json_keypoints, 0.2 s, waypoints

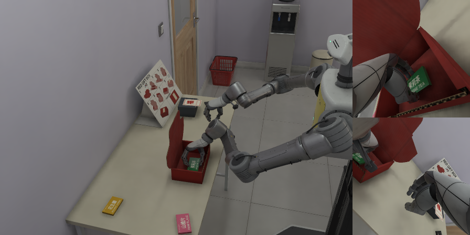R 626 -268 987, 10 -16 -98, 98 20 7, 20, tips 16 32 134, 25 69 136, 6 69 135, -11 69 131. L 679 0 874, 0 34 -94, -97 -21 -7, 50, tips 12 -12 134, 25 -79 136, 7 -79 135, -11 -73 132. Base. Camera 328 1319 2064, 26 -79 -55, -96 -28 -5
{"right": {"points": [613.5, -249.2, 1104.4, 606.4, -271.9, 985.1, 645.7, -264.0, 988.0], "thumb": [15.6, 32.5, 134.2], "index": [24.8, 68.9, 135.6], "middle": [6.3, 68.7, 135.2], "ring": [-11.1, 69.2, 131.1]}, "left": {"points": [679.0, -41.3, 986.7, 644.3, -7.8, 871.3, 713.0, 7.3, 876.6], "thumb": [12.3, -12.4, 133.8], "index": [25.1, -79.3, 135.6], "middle": [6.8, -78.8, 135.3], "ring": [-11.1, -72.9, 131.7]}, "base": [0.0, 0.0, 0.000]}

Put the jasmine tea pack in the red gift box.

{"right": {"points": [613.8, -249.2, 1104.6, 605.9, -271.5, 985.2, 646.0, -263.6, 988.1], "thumb": [16.0, 32.5, 134.2], "index": [24.6, 69.7, 135.4], "middle": [6.1, 69.2, 135.9], "ring": [-11.1, 68.7, 131.0]}, "left": {"points": [678.8, -40.7, 983.1, 651.7, -5.9, 868.1, 705.9, 5.9, 872.4], "thumb": [12.3, -34.2, 131.8], "index": [24.0, -66.1, 132.5], "middle": [6.5, -72.4, 133.9]}, "base": [-0.1, 0.8, 0.000]}
